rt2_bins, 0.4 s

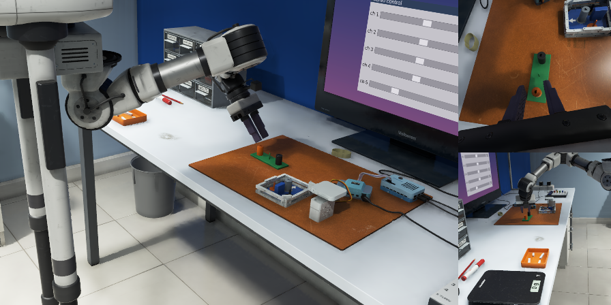R 741 65 820, 30 -53 -79, -87 -49 0, 32. Base. Camera -45 -1137 1384, 45 80 -40, 88 -47 5

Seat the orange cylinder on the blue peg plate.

0 129 127 108 128 128 128 181 128 128 128
